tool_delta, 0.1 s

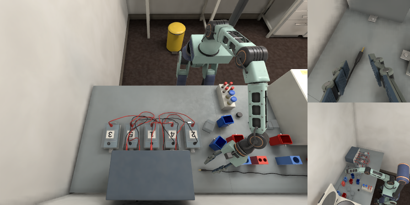R 311 825 19, -45 82 -34, -60 0 80, 46. Base. Camera 889, 0 90 44, 100 0 0

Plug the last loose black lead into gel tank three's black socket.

R495500510500501499500 B500500500
